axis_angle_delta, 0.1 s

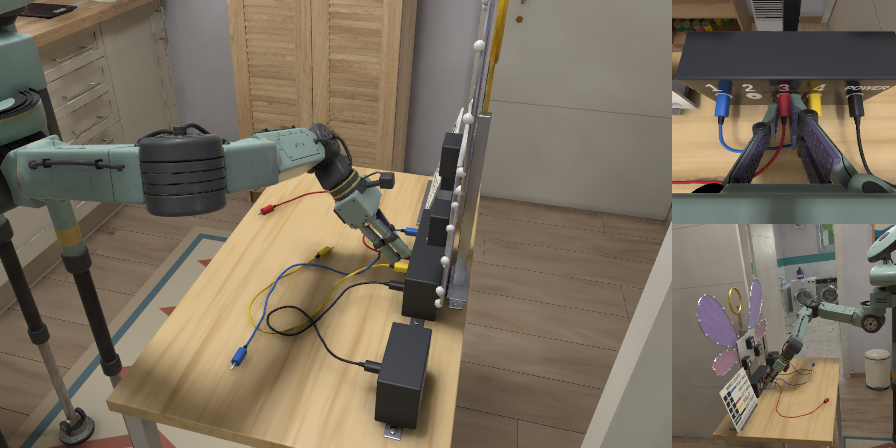R 722 366 54, 64 13 -76, 20 -98 0, 13. Base. Camera 1003 -451 675, -37 74 -55, 89 45 1

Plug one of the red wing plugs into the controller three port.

position: -0.1 0.0 0.0; gripper: 2.6
base: 0.0 0.0 0.0
